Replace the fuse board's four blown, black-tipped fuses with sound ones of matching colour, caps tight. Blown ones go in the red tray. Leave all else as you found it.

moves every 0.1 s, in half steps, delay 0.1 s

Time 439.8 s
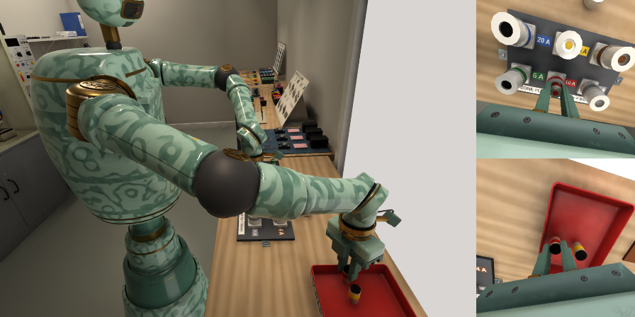C527 R557633351500600500544500410020e496548324 L508628425500600500498500400019e489541487

R498492500 L500494500
R498468500 L501472504
R498446509500498500500 L504450516
R493446539500492500500 L514454550
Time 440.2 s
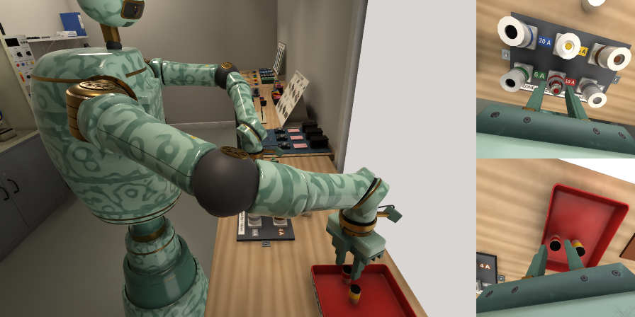C527 R557626351500600500544500410034e496545322 L509622426500600500498500400038e490537489

R488456573500484500520e514476515 L524472585e493480576
R488474595500480500500e524482531 L530488602
R485490602500480500500 L531496604
R483498601500480500500 L530498602
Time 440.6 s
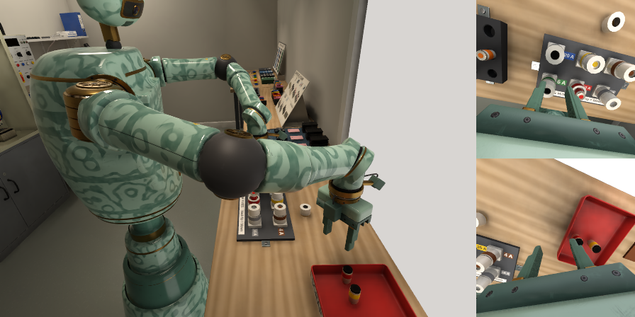C527 R554620371500600500556500417054e500542328 L515619447500600499498499400038e487533507

R484500598500480500500 L530496602
R485500600500480500500 L530498602
R483498603500480500500 L532498601
R483500603500480500500e524502566 L532498601
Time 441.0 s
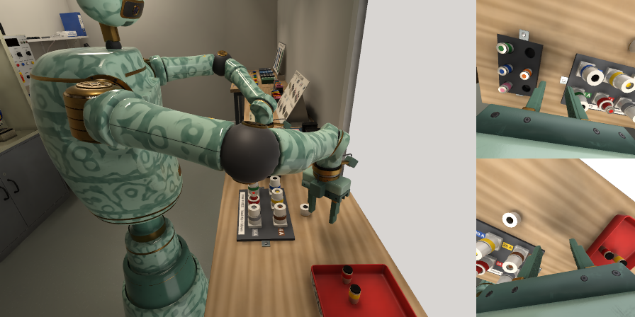C527 R551620390500600500567500425054e504543337 L521618466500600500498500400038e483532518

R485506600500480500500e521504573 L530498602
R487524592500482500500e515518572 L530498602
R487542577502484500500e510530568 L529500598
R493550549502490500500 L525500580
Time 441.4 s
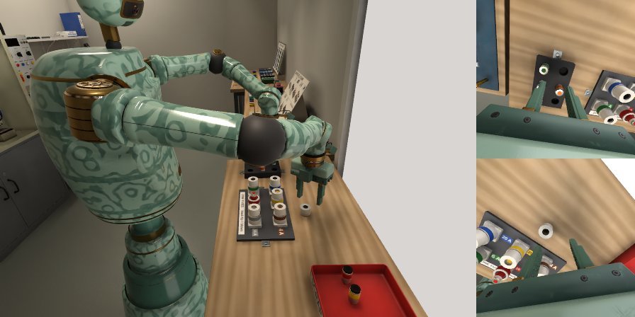C527 R548626413500600500578500437054e510547357 L529618492500600500498500400038e477531531

R496546519500496500500 L518498557
R499528502 L509498531
R500508498
hold
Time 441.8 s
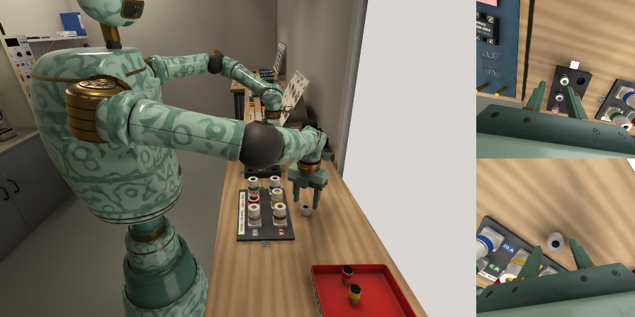C527 R548632416500600500579500438054e509551361 L532618500500600500498500400038e475532533

L500500498500500500500
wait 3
L498498500
R500498498
hold
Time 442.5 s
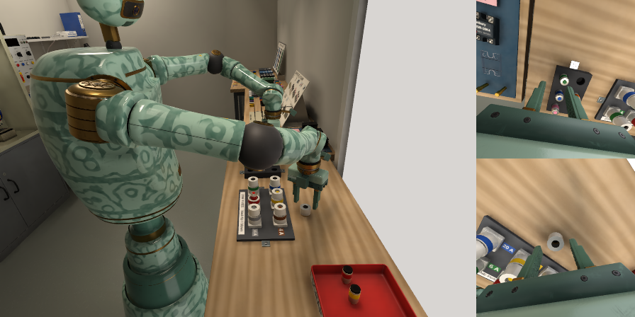C527 R548632416500600500579500438054e509551360 L532618500500600500498500400038e475532533

hold
hold
R499514502
R501528504500500500490
R500530502
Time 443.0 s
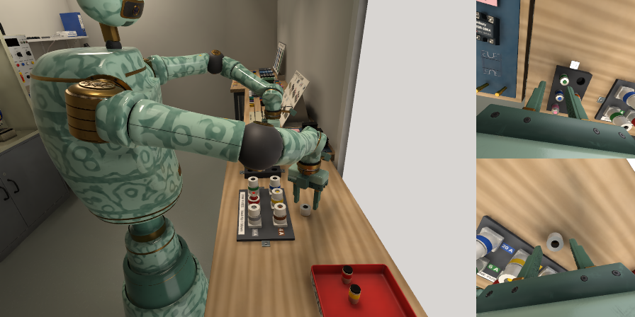C527 R548633416500600500579500438054e509552361 L532618500500600500498500400038e475532533

R500524500
R498514500
hold
hold
